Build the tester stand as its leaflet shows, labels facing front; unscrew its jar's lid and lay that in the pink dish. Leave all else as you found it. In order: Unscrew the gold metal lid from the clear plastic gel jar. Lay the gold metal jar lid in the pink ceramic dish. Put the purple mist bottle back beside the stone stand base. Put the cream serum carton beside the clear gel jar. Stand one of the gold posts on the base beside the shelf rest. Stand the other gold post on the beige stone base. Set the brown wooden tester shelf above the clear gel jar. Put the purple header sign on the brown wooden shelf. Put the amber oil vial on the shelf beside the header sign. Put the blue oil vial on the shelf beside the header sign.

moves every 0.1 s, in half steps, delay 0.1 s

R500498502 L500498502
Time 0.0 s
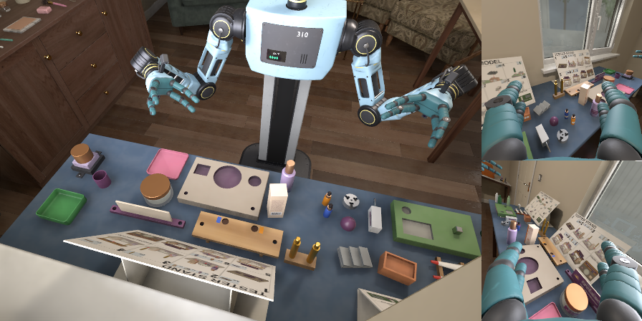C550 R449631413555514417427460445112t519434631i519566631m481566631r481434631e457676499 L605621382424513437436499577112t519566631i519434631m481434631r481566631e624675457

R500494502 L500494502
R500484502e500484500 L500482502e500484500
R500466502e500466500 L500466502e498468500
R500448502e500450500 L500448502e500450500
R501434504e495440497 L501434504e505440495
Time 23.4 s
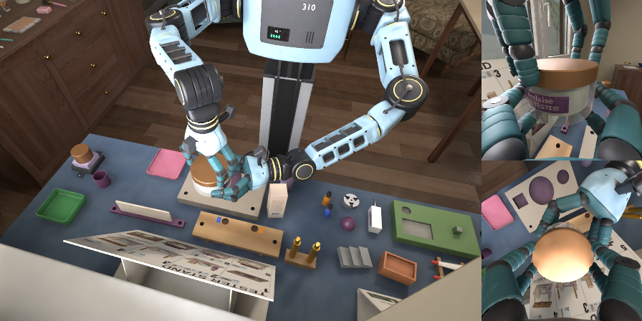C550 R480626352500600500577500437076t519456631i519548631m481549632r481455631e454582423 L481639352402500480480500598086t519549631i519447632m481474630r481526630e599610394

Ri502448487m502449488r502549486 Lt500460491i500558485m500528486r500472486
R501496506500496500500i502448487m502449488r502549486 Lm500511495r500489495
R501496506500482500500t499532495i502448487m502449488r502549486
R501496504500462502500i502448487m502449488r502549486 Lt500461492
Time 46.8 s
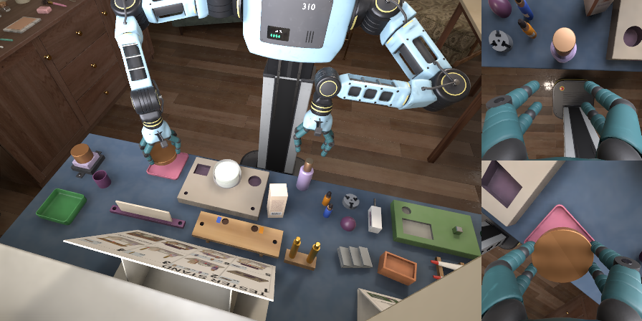C550 R432678407500600500414500449075t520456631i519547631m481549631r481455631e414592475 L554667403496598483403501523064t519540631i519460631m481460631r481539631e633614408

R505534505
R505542505500502502500
R505544505
R505542505
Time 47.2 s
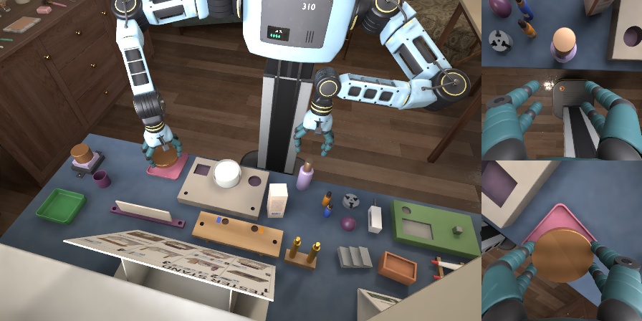C550 R432683408500600500414500449075t520456631i519547631m481549631r481455631e414593474 L554667403496598483403501523064t519540631i519460631m481460631r481539631e633614408

R505534503
R503528504
R502520502
R502514502
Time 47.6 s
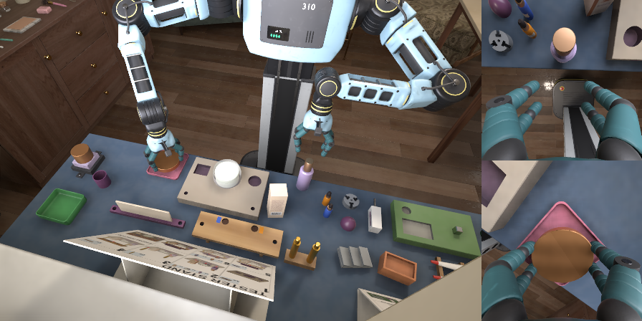C550 R432689408500600501414500449075t520456631i519547631m481549631r481455631e415595472 L554667403496598483403501523064t519540631i519460631m481460631r481539631e633614408

hold
hold
R500500502
hold
hold
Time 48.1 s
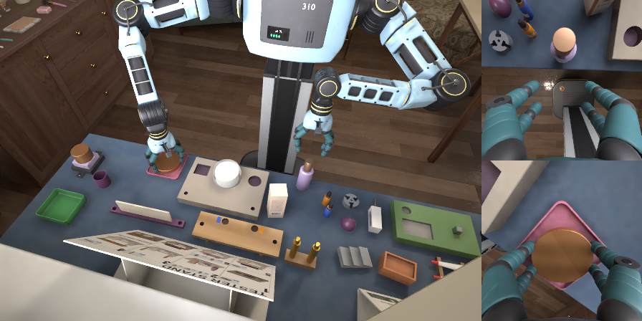C550 R432690408499600500414500449075t520456631i519547631m481549631r481455631e415595472 L554667403496598483403501523064t519540631i519460631m481460631r481539631e633614408

hold
L494512481t500495500i500505500m500505500r500495500
L488524458502500502500
L482534438t500495500i500505500m500505500r500495500
L480538428t500495500i500505500m500505500r500495500
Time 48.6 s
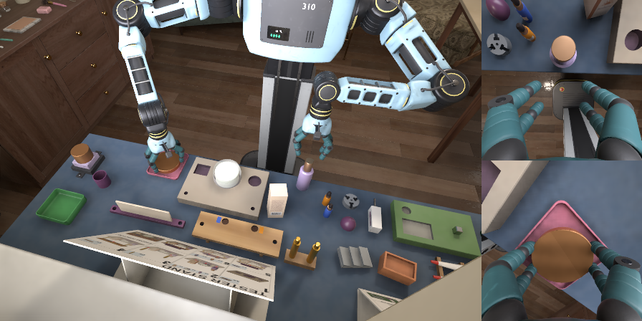C550 R432690408499600500414500449075t520456631i519547631m481549631r481455631e415595472 L553670399496599484403500523055t519535631i519464631m481464631r481535631e631615407

L481536432t500495500i500505500m500505500r500495500
L483532440t500495500i500505500m500505500r500495500
L487526454t500495500i500505500m500505500r500495500
L492518467t500495500i500505500m500505500r500495500
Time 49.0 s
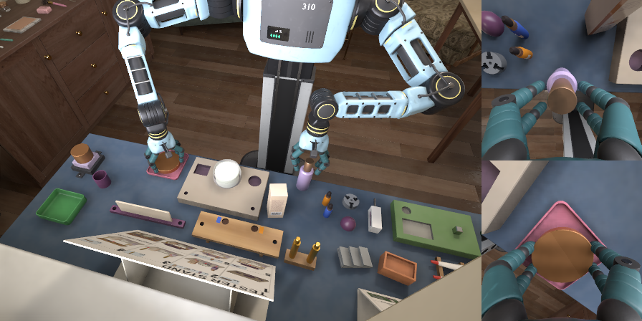C550 R432690408499600500414500449075t520456631i519547631m481549631r481455631e415595472 L550675389496599484403500523046t519530631i519468631m481469631r481531631e629616406

L496512480t500495500i500505500m500505500r500495500
Lt500495500i500505500m500505500r500495500
Lt500495500i500505500m500505500r500495500
L502500500t500495500i500505500m500505500r500495500
